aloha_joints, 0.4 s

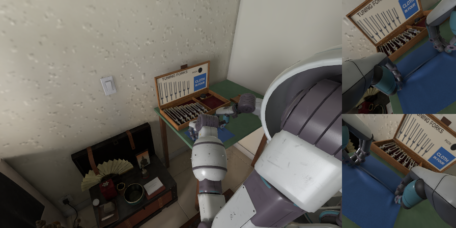R joints 18 33 -28 126 9 -75 37, 524 -146 20, 0 2 -100, 100 9 1, 0, tips 22 49 152, 30 67 154, 6 67 154. L joints 20 19 -31 123 2 -79 28, 532 52 19, 0 -2 -100, -99 17 -1, 0, tips 22 -50 151, 30 -68 154, 6 -68 153. Torso joints 510. Base. Camera 23 537 748, 67 -41 -61, -56 -83 -5
[0.350, 0.340, -0.534, 2.139, 0.034, -1.375, 0.492, 0.00, 0.022, -0.050, 0.151, 0.030, -0.068, 0.154, 0.006, -0.068, 0.153, 0.322, 0.577, -0.495, 2.193, 0.153, -1.307, 0.640, 0.00, 0.022, 0.049, 0.152, 0.030, 0.067, 0.154, 0.006, 0.067, 0.154, 0.510, 0.000, 0.000, 0.000]

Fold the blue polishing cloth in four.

[0.351, 0.339, -0.535, 2.136, 0.034, -1.377, 0.491, 0.00, 0.022, -0.052, 0.151, 0.030, -0.065, 0.153, 0.006, -0.067, 0.153, 0.324, 0.576, -0.496, 2.191, 0.154, -1.309, 0.638, 0.00, 0.022, 0.054, 0.151, 0.030, 0.063, 0.153, 0.006, 0.065, 0.154, 0.510, 0.000, 0.000, -0.001]
